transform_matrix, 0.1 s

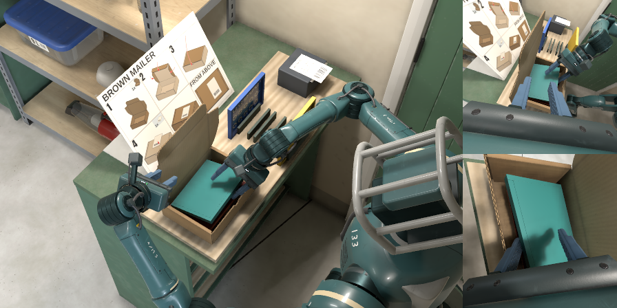R 509 -3 79, 45 40 -80, 87 1 49, 65. L 566 160 266, 11 -82 -57, -99 -14 1, 32. Base. Camera 4 696 1393, 34 -49 -81, -82 -57 0
right matrix: -0.202 0.872 0.446 0.509 0.918 0.009 0.397 -0.003 0.342 0.490 -0.802 0.079; gripper: 0.065
left matrix: 0.088 -0.990 0.115 0.566 -0.560 -0.144 -0.816 0.160 0.824 0.008 -0.567 0.266; gripper: 0.032
base: 0.000 0.000 0.000

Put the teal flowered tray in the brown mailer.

right matrix: -0.148 0.934 0.326 0.513 0.924 0.013 0.382 -0.003 0.352 0.358 -0.865 0.071; gripper: 0.070
left matrix: 0.088 -0.990 0.114 0.566 -0.560 -0.144 -0.816 0.160 0.824 0.008 -0.567 0.266
